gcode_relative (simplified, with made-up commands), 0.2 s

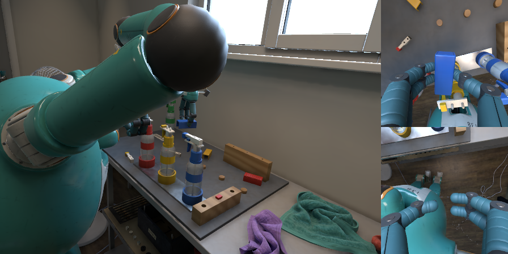R 201 -161 307, 1 -1 -100, 16 -99 1, 19, tips 0 -19 129, 12 17 130, -12 17 130. L 472 73 252, 0 3 -100, -7 -100 -3, 25, tips 0 21 144, 12 -21 146, -12 -21 146. Base. Camera 85 -706 510, 44 85 -31, 90 -43 8

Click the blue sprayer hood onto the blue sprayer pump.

T1 G91 G1 X-1.7 Y-1.7 Z-1.5 A0.0 B0.0 C0.0 S18.4
T2 G91 G1 X-18.7 Y-38.1 Z24.9 A-0.3 B-0.1 C-21.7 S9.9
